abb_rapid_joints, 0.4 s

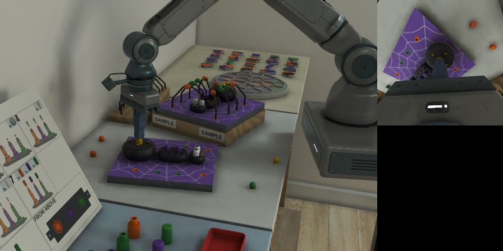R joints 0 49 25 84 -24 53 -10, 631 159 885, 0 0 -100, 67 -74 0, 0. Torso joints 519. Base. Camera 465 1450 1419, 3 -93 -36, -100 -5 5
MoveAbsJ [0.4,48.8,25.1,84.0,-23.6,52.5,-10.2], vmax, fine, tool0;
g_MoveTo 0.0;
Set_torso [519.2];
Set_base [0.0,0.0,0.0];

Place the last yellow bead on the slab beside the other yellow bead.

MoveAbsJ [0.9,41.2,24.6,96.6,-22.0,49.4,-5.6], vmax, fine, tool0;
